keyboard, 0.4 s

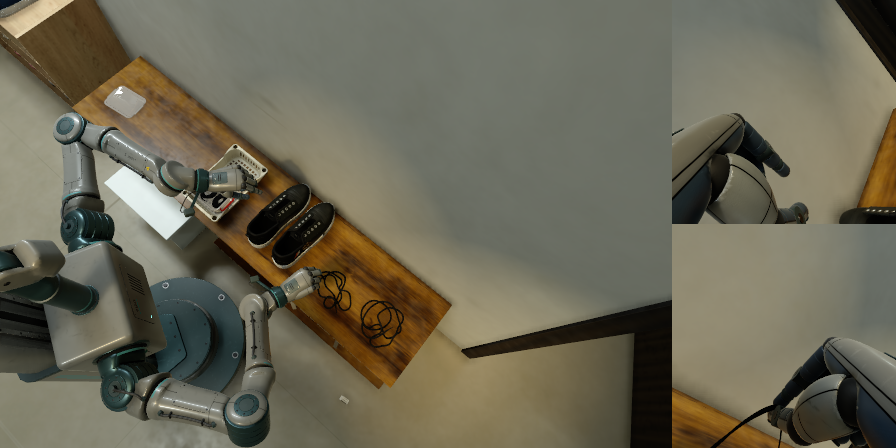R -16 1288 318, 57 74 35, 63 -67 40, 0, tips 16 45 123, 17 57 121, 7 37 76, -8 29 64, -17 31 56. L -201 1115 507, 49 87 7, -86 50 -12, 13, tips 15 -25 122, 15 -70 123, 6 -36 87, -8 -31 78, -18 -33 70. Camera 1849, 3 94 35, 100 -4 0

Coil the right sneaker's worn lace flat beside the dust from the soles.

R> d32 f60 s59 k2 j2
